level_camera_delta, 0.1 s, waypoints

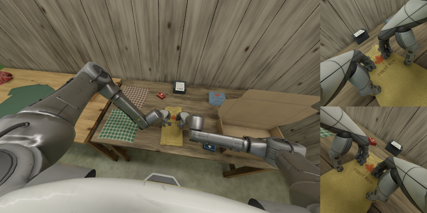R 141 705 394, -14 99 -1, -8 0 100, 55, tips 13 16 134, 25 86 135, 7 87 136, -12 87 131. L 48 704 408, 13 99 -5, -36 0 -93, 55, tips 13 -15 134, 25 -86 135, 7 -86 135, -12 -87 131. Base. Head 9 52. Camera 734, 0 79 62, 100 0 0

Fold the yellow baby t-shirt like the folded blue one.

R500502499500499500501t500501500i500499500m500499500r500499500 L500503499500501499500t500500500i500500500m500501500r500500500 B500501500 E498500
